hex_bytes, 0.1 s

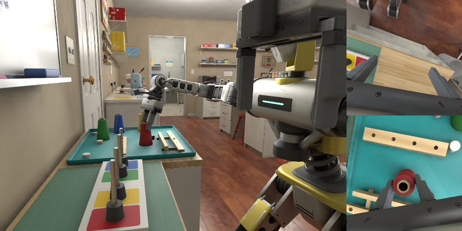R -122 220 943, -29 93 -21, -59 0 81, 44. L 122 36 257, 0 100 0, 31 0 -95, 110. Base. Camera 304, 0 18 98, 100 0 0

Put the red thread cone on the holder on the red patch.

8647A07AB8098037E7AC7800800800800800800000800800800
